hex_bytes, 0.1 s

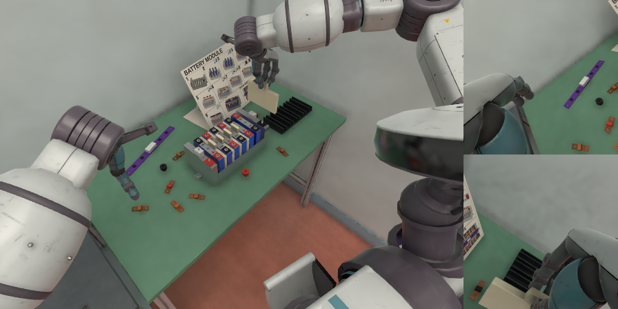R 110 576 870, 1 100 1, 71 -2 70, 7, tips 21 44 153, 34 70 155, 8 71 154. L -290 521 409, -1 100 1, 62 1 -79, 119, tips 21 36 139, 30 -151 139, 6 -151 140. Base. Camera 850, -1 75 66, 100 2 0

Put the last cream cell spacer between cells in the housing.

8266EE7E77FF7FC80FFFF800800800800800800800800800800800800800800800000800800800800800800800800800800800800
